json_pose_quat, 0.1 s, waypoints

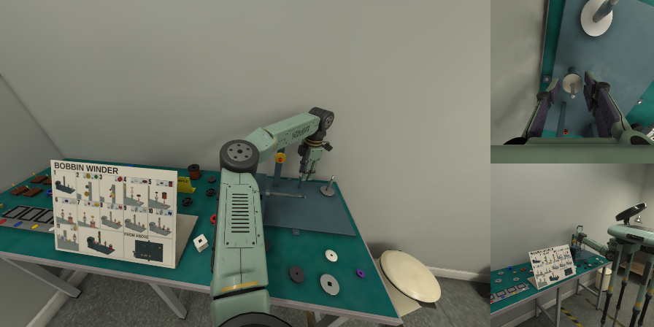R 834 -167 101, 0 1 -100, -96 -26 0, 42. Base. Camera 243 12 555, 80 11 -58, 14 -99 0
{"arm": {"position": [0.834, -0.167, 0.101], "rotation": [0.004, -0.794, 0.607, 0.003], "gripper": 0.042}, "base": [0.000, 0.000, 0.000]}

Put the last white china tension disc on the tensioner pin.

{"arm": {"position": [0.834, -0.167, 0.102], "rotation": [0.001, -0.794, 0.607, -0.001], "gripper": 0.047}}
